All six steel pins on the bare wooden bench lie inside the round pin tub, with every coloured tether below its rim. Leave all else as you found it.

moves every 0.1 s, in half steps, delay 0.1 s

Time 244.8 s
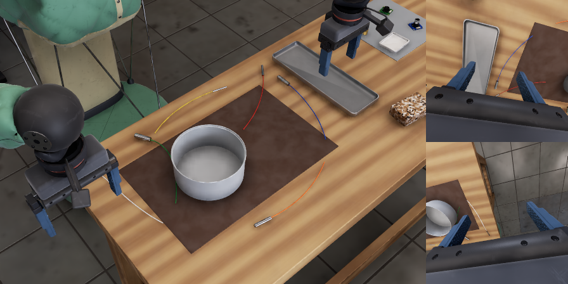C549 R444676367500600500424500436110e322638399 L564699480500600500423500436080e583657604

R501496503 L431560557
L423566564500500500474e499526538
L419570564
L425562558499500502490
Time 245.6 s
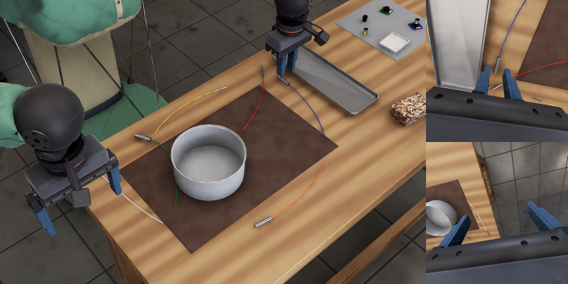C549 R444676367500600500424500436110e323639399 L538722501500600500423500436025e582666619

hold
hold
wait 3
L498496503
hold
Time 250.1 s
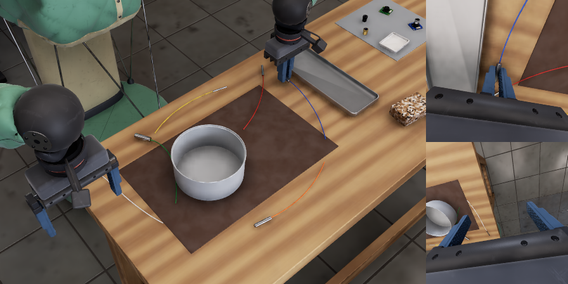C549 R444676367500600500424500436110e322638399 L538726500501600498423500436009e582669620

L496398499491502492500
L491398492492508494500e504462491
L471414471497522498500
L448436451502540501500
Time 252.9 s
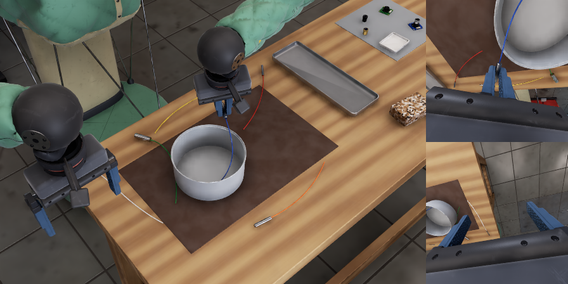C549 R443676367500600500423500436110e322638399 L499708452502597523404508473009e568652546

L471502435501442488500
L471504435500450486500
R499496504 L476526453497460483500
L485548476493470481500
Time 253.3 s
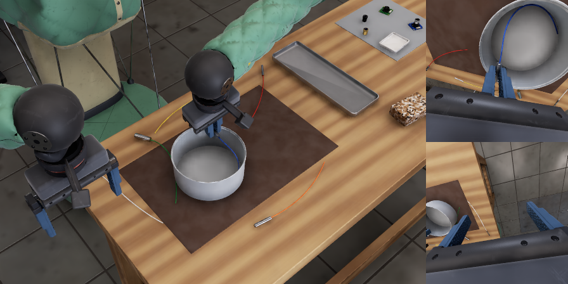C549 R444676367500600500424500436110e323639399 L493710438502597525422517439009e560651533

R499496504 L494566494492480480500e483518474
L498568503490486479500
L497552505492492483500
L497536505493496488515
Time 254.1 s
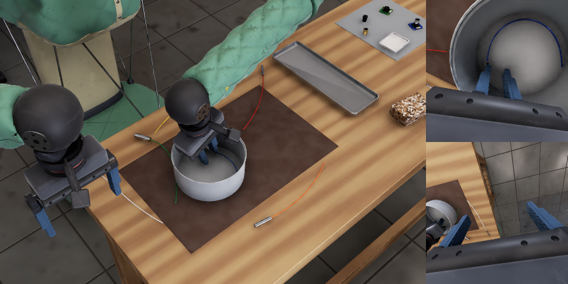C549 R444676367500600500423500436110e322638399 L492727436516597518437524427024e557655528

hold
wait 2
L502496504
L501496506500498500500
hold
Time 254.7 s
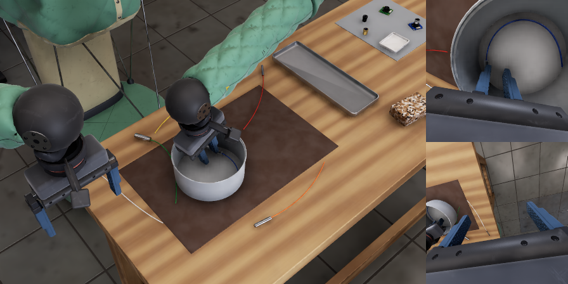C549 R444676367500600500424500436110e323638399 L492727436516597518437524427024e557654528

L499498502500500500500
hold
L499494502
L499480502
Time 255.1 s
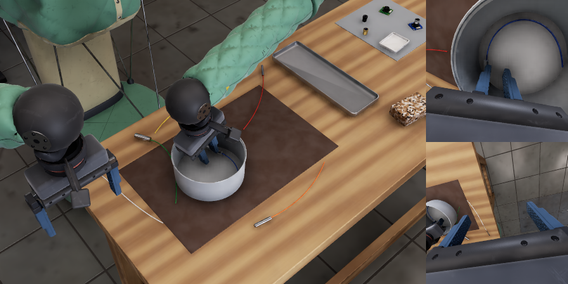C549 R444676367500600500424500436110e323638399 L492727437516597518437524426024e557655528

L499460502
L501430503500504500500
L503406507499508502500e499458502
L510404521496516502500e513456523
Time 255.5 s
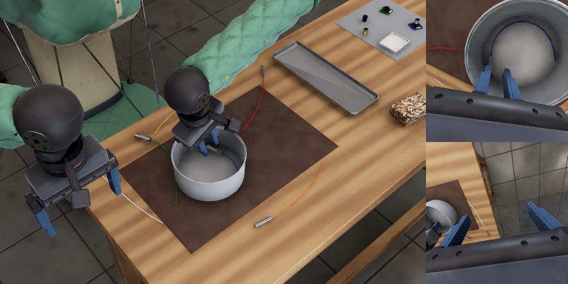C549 R444676367500600500424500436110e323638399 L492717437516597518435524428024e557651528

L519422544495522504500e528470545
L534454575494528506500e545492573
L544480596494530508500e556502597
L550500613494532508500
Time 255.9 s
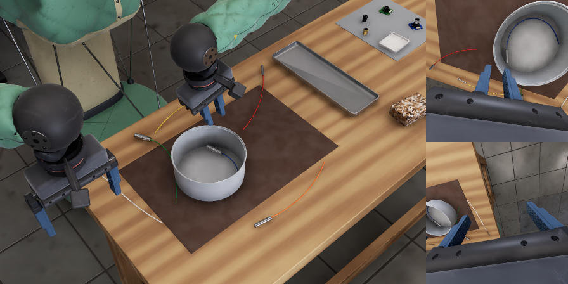C549 R444676367500600500424500436110e323638399 L496704447515598512424519438024e563643538

L550506613496532509500
L549516614497534508500
L548526611497532508500e542530624
L547536610497532508500e538530631
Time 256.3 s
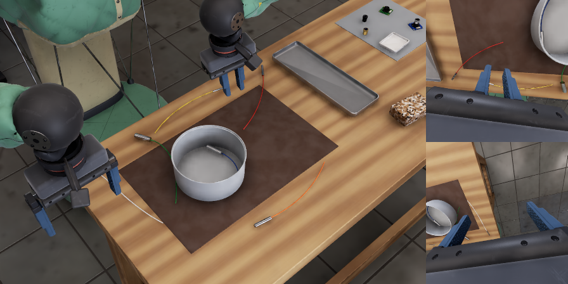C549 R444676367500600500423500436110e322638399 L507706470512599505410513458024e575646565

L550540613498532511500
R499496502 L548542611498532511500
L548546609499532509500
L546542605499532509500
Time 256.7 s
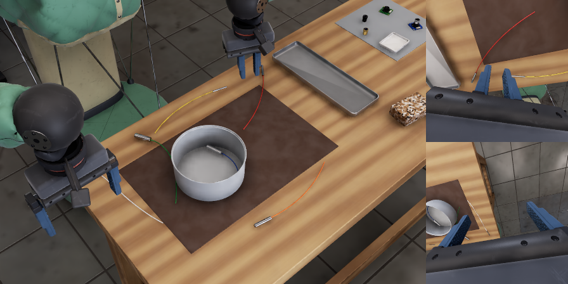C549 R444676367500600500424500436110e322638399 L517715492505600501402506479024e582653593

R501496503 L541538594500528507500e500522620
L532528574500522507500e496510593
L521518548499514504500e494510556
L511508524501508503500
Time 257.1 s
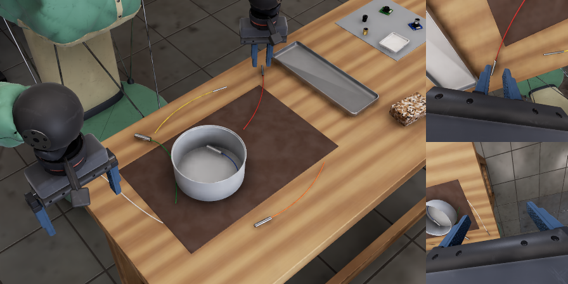C549 R444676367500600500423500436110e322638399 L524722509500600499400500497024e582657619

hold
hold
L499496502
hold
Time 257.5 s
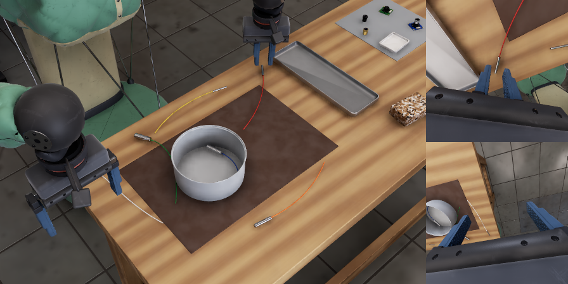C549 R444676367500600500424500436110e323638399 L525723511500600500400500499024e582658623

hold
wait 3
L498508499
L497520498
L498528499
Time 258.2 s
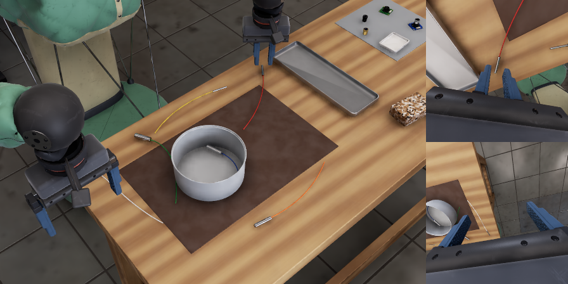C549 R444676367500600500424500436110e322638399 L525724511500600500400500499024e582658623

L500528500
L500522500
L500512500498500499476
hold
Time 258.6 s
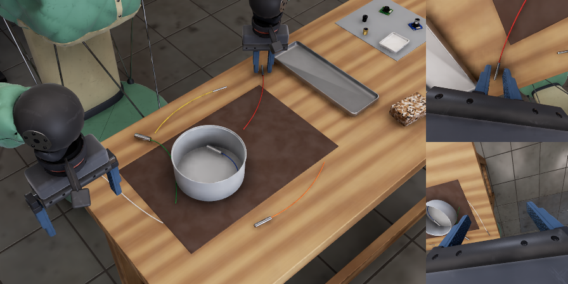C549 R444676367500600500424500436110e322638399 L525730510500600500400500499024e582661622

hold
L499500502
hold
hold
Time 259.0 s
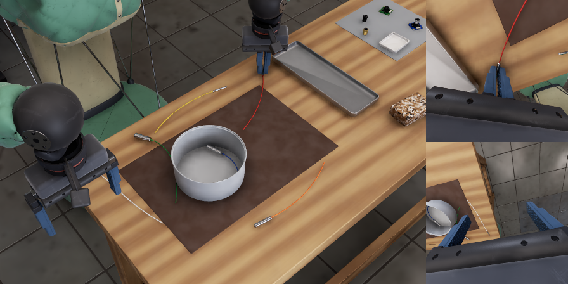C549 R444676367500600500423500436110e322638399 L525730510500600500400500499005e582661622

L499498502
L499488502
L499472502497500501500
L499446502493500500500
L499424502491500499500e500472514
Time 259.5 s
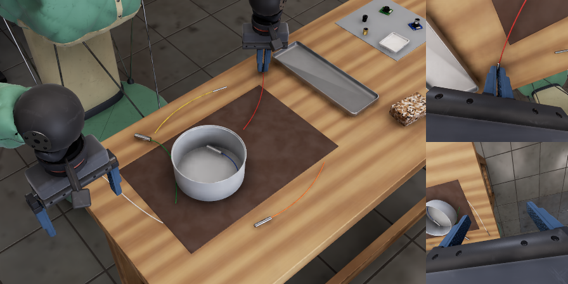C549 R444676367500600500424500436110e322638399 L525727510500600499400500499005e582660623

L499408502488500499500e496464517
L497404498490500501500
L488414485493500500500
L480428465
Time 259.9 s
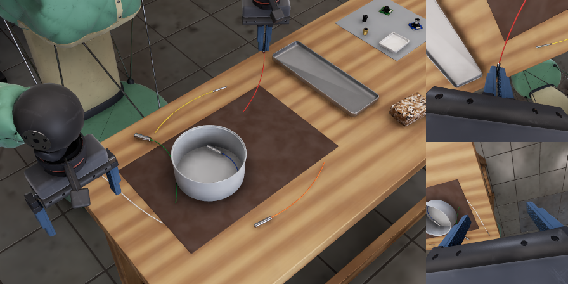C549 R444676367500600500423500436110e322639399 L525709510500600491400500499005e581654627

L463452440503500499500
L451466419507500500500e506476365
R497498501 L439476407512500501500e500474344
L439480404512500501500e492478343
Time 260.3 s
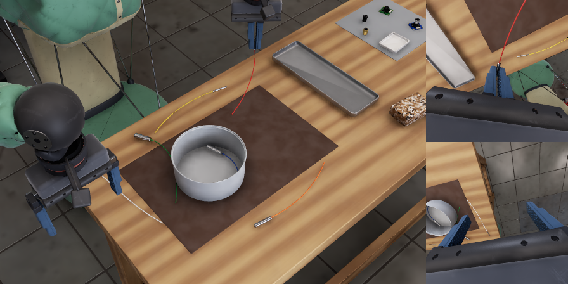C549 R444676367500600500424500436110e323639399 L517699496500600494400500499005e582648611

L439482407510500499500e484488350
R499494504 L446482416509500501500e478486367
L460488437507500500500
R502496504 L474492459
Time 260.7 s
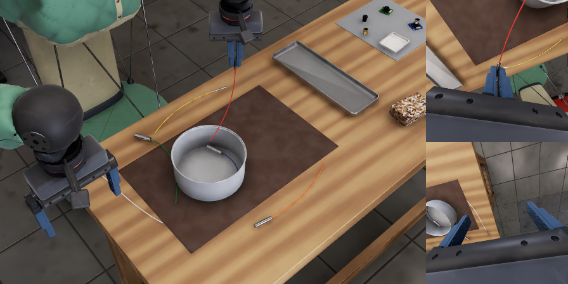C549 R444676367500600500424500436110e322638399 L505696478500600502400500499005e580643581

R502494504 L488494482500500500500
hold
hold
L501498503
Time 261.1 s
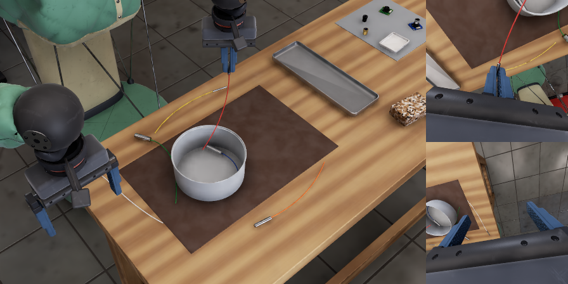C549 R444676367500600500423500436110e323638399 L503696474500600503400500499005e578642574

R499498502
hold
hold
L502500504
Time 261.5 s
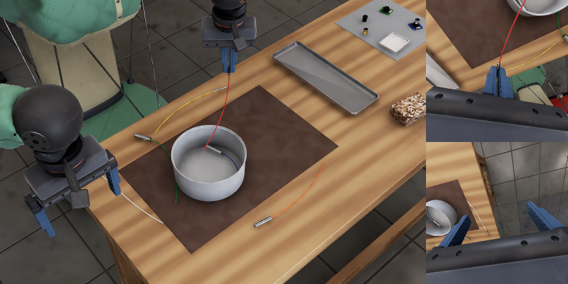C549 R443676367500600500423500436110e322638399 L503696474500600503400500499005e578642573

hold
hold
hold
L495508489504500501500
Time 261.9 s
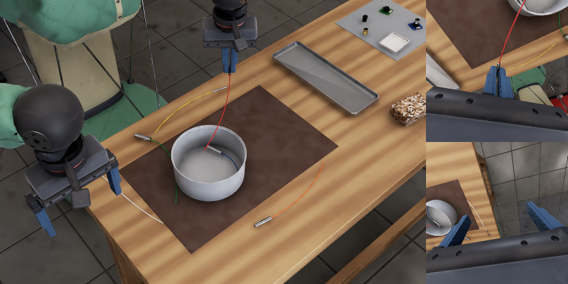C549 R444676367500600500424500436110e322638399 L503696474500600503400500499005e578642574

L489522473510500499500
L483542453516500501500
L478550442517496499500
R501496503 L478544442517482497500
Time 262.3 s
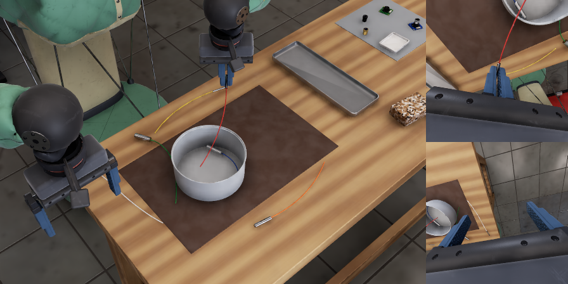C549 R443676367500600500423500436110e322638399 L501702467500599512400500499005e575644565

L479530448513468494500
L483512453508452491500e471500435
L483504453507440490500e471494440
R501496503 L484498448507436490500e467494437
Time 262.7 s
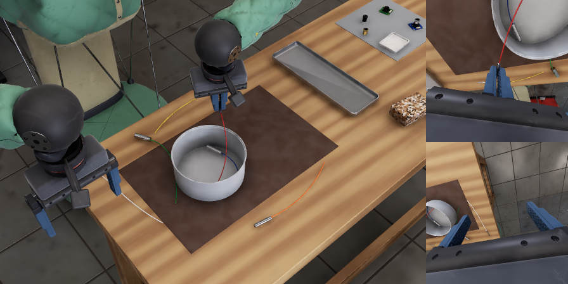C549 R444676367500600500424500436110e322638399 L497708456500598521404506473005e569646550

L482498440504436491500
L481500432503440488500
L481506432502446487500
L484526448498458484500
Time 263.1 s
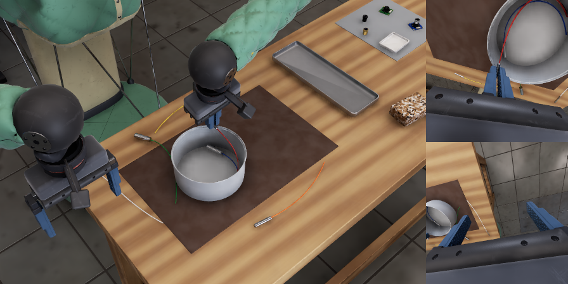C549 R444676367500600500423500436110e322638399 L493709442498597524425514435005e563644538

R499494504 L489546469496468481500e469508453
L494564491496478478500
L496566502494484477500
L498552506495492482500
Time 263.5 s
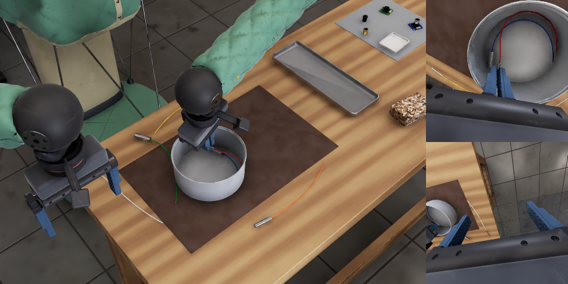C549 R444676367500600500424500436110e323638399 L491719437506597523444522420005e557645529

L499534504496496488517
L501514503497498493500
hold
hold
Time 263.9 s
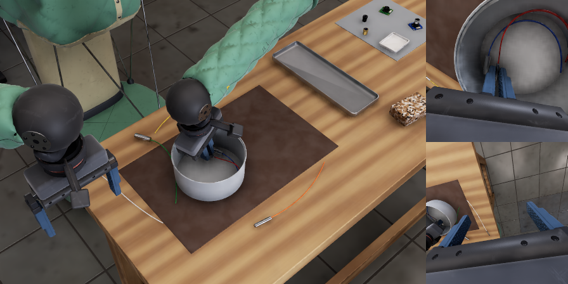C549 R444676367500600500423500436110e322638399 L491726437513597521448525418019e556646527

hold
hold
hold
hold
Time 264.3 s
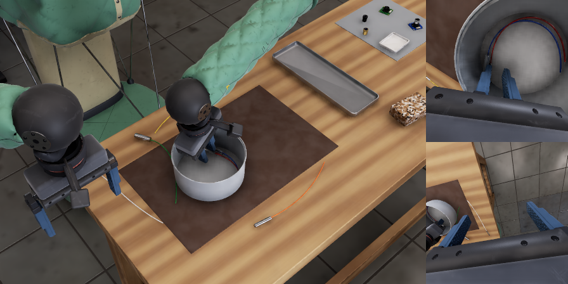C549 R443676367500600500423500436110e322638399 L490726437513597521448524418022e555646527

hold
L499480502
L499458502
L501424503499494502500e499468504
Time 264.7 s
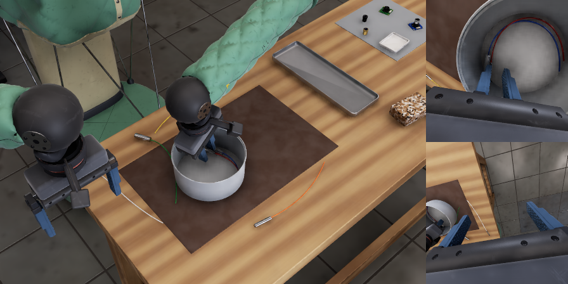C549 R444676367500600500424500436110e322638399 L490724437513597521448524418022e555646527

L501404510496486502500e502458511
L503406531493474503500e518462534
L506428559492462504500e533474555
L512460590489452505500e548490580
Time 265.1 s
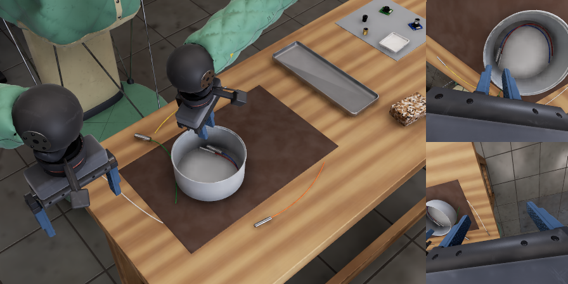C549 R443676367500600500424500436110e323638399 L491707441509598519459521411022e558637531

L516488614488448504500
L516506628489448502500
R501496503 L513518629489446502500
L512536623487446501500
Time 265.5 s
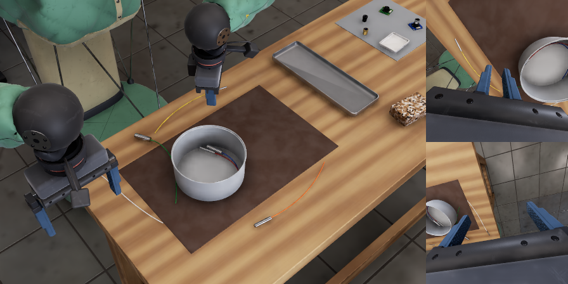C549 R444676367500600500423500436110e322638399 L494705463501599512493512401022e569635552

L513554614488446499500
L511566606489448498500e534538597
R499498502 L510566593489454498503e524536583
R499498502 L507554572492464497500e517532562
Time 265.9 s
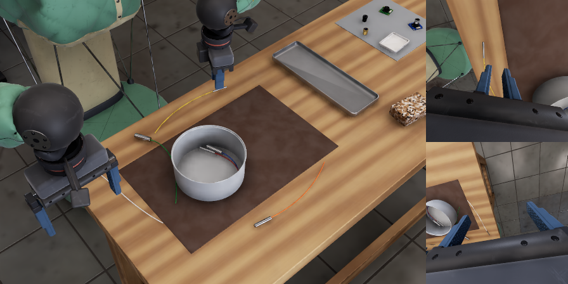C549 R444676367500600500424500436110e322638399 L496716485499600503530503405022e578641575

L504534548496478499500e511526541
L502516526498488499500
hold
L501500503
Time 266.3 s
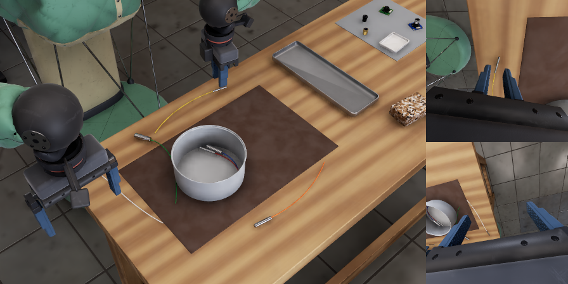C549 R443676367500600500424500436110e322638399 L497723494500600500544500410025e580645585

R501496503
hold
hold
hold
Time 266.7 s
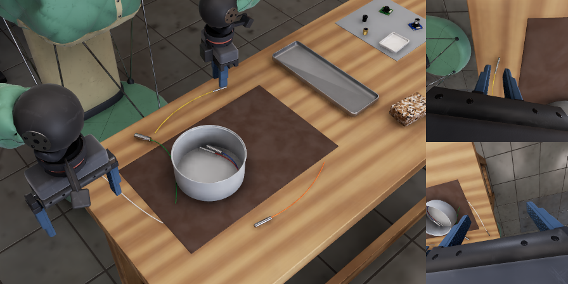C549 R444676367500600500424500436110e322638399 L497723494500600500544500410025e580645586

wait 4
L499496502
hold
hold
hold
L500510500
L502522501
